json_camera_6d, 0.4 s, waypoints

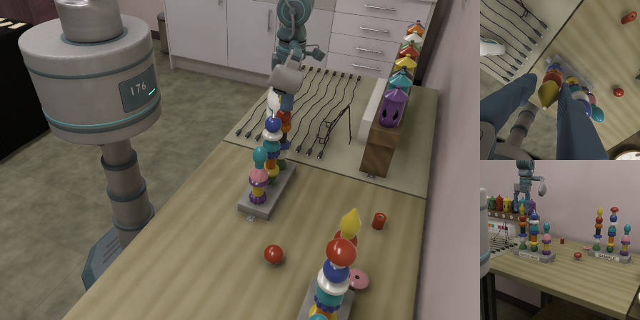R 121 -143 948, 0 78 63, -3 63 -78, 41. Base. Camera 731, 0 -78 -62
{"arm": {"position": [0.121, -0.143, 0.948], "rotation": [1.000, 0.021, -0.019, -0.028, 0.625, -0.780], "gripper": 0.041}, "base": [0.000, 0.000, 0.000]}

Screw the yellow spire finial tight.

{"arm": {"position": [0.131, -0.143, 0.950], "rotation": [0.882, -0.290, 0.372, 0.472, 0.553, -0.686], "gripper": 0.041}, "base": [0.000, 0.000, 0.000]}
